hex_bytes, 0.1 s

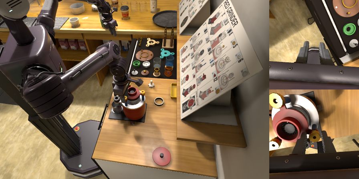R -98 656 511, -1 100 0, -30 0 -95, 32. L -206 660 1127, 12 99 12, 73 -1 -69, 23. Base. Camera 856, -6 76 65, 100 7 0

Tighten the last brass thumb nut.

7FB7FD8067F8809562B4C800800800800800800CB0800800800
